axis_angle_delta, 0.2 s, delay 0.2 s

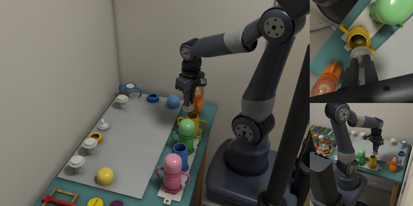R 319 -75 161, 1 0 -100, 39 92 1, 13. Base. Camera -20 899 883, 37 -73 -58, -90 -44 -1

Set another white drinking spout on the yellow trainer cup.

position: -2.2 0.9 -1.0; rotation: -0.05 0.16 0.98 2.8; gripper: 0.9
base: 0.0 0.0 0.0
